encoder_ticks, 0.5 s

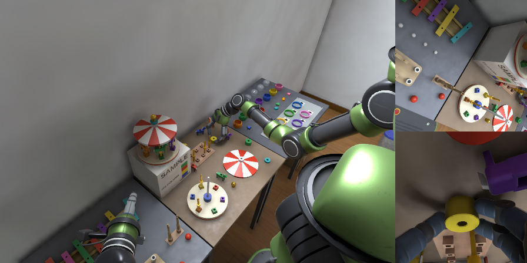R joints 17 24 67 41 -63 159, 653 -261 23, -4 48 -88, -100 -9 0, 24, tips 0 -21 145, 12 21 146, -12 19 147. L joints 51 12 135 86 -107 130, 437 367 338, 52 -27 -81, 44 -73 52, 126, tips 0 75 145, 12 -74 147, -12 -74 147. Torso joints 584. Base. Camera 123 457 934, 48 -53 -70, -75 -67 0
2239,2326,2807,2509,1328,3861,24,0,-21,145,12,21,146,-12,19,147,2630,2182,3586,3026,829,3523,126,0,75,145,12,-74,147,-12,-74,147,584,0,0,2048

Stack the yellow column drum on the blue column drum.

2242,2294,2985,2563,1055,3776,9,0,-12,142,12,14,144,-12,9,144,2631,2182,3586,3026,829,3523,126,0,75,145,12,-74,147,-12,-74,147,584,0,0,2048
